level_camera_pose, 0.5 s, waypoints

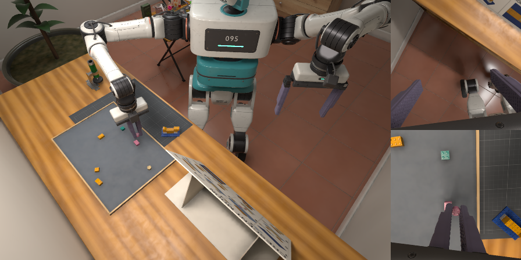R -243 808 591, 0 100 0, 84 0 55, 14. L 327 567 502, 0 100 0, -100 0 7, 128. Base. Camera 1665, 0 80 60, 100 0 0
R439702398500600500584500555014 L582642375500600500400500507128 B500500500

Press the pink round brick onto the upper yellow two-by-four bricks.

R459701405500600501539499592000
